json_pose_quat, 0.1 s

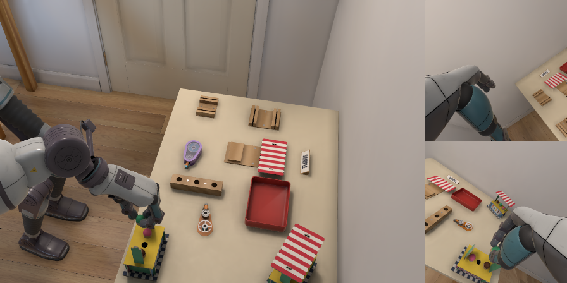R 658 -383 987, 0 0 -100, 100 7 0, 9, tips 22 42 153, 30 71 154, 6 72 155. L 706 332 1264, 0 0 -100, -100 0 0, 119, tips 22 14 152, 30 -130 154, 6 -130 154. Base. Camera 940 -887 1885, -15 64 -76, 97 25 2
{"right": {"position": [0.658, -0.383, 0.987], "rotation": [0.002, -0.681, -0.732, 0.001], "gripper": 0.009, "thumb": [0.022, 0.042, 0.153], "index": [0.030, 0.071, 0.154], "middle": [0.006, 0.072, 0.155]}, "left": {"position": [0.706, 0.332, 1.264], "rotation": [0.000, 0.707, -0.707, 0.000], "gripper": 0.119, "thumb": [0.022, 0.014, 0.152], "index": [0.030, -0.130, 0.154], "middle": [0.006, -0.130, 0.154]}, "base": [0.000, 0.000, 0.000]}

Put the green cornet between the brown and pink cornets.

{"right": {"position": [0.658, -0.383, 0.967], "gripper": 0.000, "thumb": [0.022, 0.045, 0.152], "index": [0.030, 0.070, 0.154], "middle": [0.006, 0.071, 0.154]}, "left": {"position": [0.705, 0.332, 1.264]}}
